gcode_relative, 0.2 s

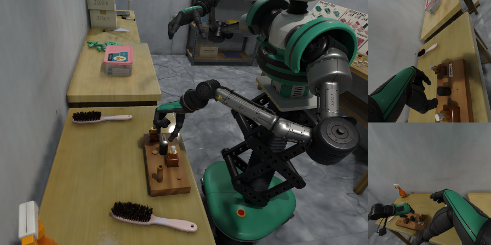R 427 -28 358, -1 78 -62, 100 6 6, 96, tips 15 -12 123, 21 106 124, 4 106 125, -13 107 122, -28 104 102. L 512 245 110, 25 23 -94, -68 73 0, 24, tips 15 -19 124, 15 -74 125, 7 -43 74, -10 -40 66, -21 -39 60. Camera 574 903 614, -15 -81 -56, -99 11 10

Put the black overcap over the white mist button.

T1 G91 G1 X-0.1 Y0.0 Z0.0
T2 G91 G1 X0.6 Y-1.3 Z-10.6 A0.0 B0.0 C0.0 S24.1
